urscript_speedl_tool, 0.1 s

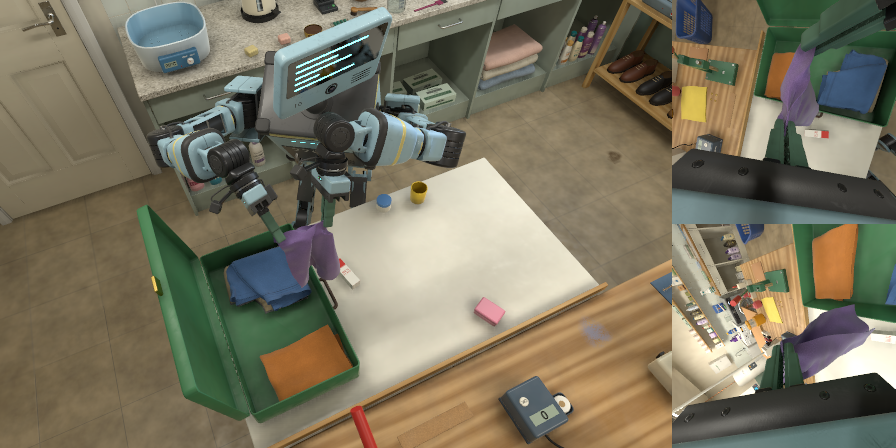R -153 858 582, 52 57 -64, -25 81 53, 4. L -45 851 620, -10 89 -44, -40 37 84, 3. Base. Camera 1240, -2 81 58, 100 3 0

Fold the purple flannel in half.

speedl(in_tool([0.000, 0.000, 0.000, 0.00, 0.00, 0.00]), a=5) # right
rq_move(241) # right
speedl(in_tool([0.000, 0.000, 0.000, 0.00, 0.00, 0.00]), a=5) # left
rq_move(255) # left
set_base([0.000, 0.000, 0.00])
